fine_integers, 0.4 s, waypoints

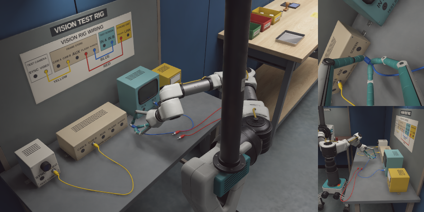R 597 -108 65, 70 15 -70, -68 -14 -72, 15, tips 0 -27 200, 7 2 198, -8 2 198. Base. Camera -301 505 1010, 61 -51 -60, -66 -75 -2
59660,-10784,6454,-18906,15407,-6489,1523,0,-2657,19955,691,201,19785,-789,249,19776,0,0,0

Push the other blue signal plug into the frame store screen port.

62266,-9147,4465,-18371,16174,-6926,1876,0,-2652,19957,-1145,67,19093,958,91,19155,3,-18,4
